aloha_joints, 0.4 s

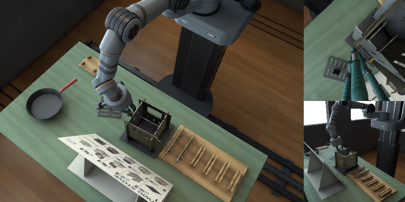R joints 24 -20 71 88 5 44 146, 527 -37 821, -25 19 -95, -4 98 21, 16. Torso joints 865. Base. Camera 970 341 1960, -42 -26 -87, -57 82 3
[0.421, -0.346, 1.231, 1.538, 0.081, 0.776, 2.552, 0.13, 0.865, 0.000, 0.000, 0.000]

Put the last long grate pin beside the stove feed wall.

[0.411, -0.355, 1.224, 1.555, 0.099, 0.763, 2.560, 0.00, 0.865, 0.000, 0.000, 0.000]
